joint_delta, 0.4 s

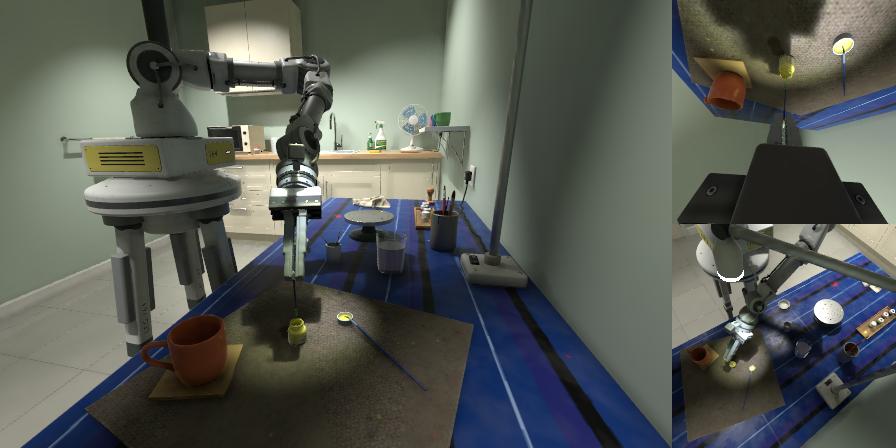R joints -37 87 -59 120 -46 -16 -36, 429 -271 118, 20 -71 -67, 97 26 0, 4. Torso joints 394. Camera 580 -639 302, -22 93 -28, 97 23 -2

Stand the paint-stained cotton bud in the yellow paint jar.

R498534514483525500508496
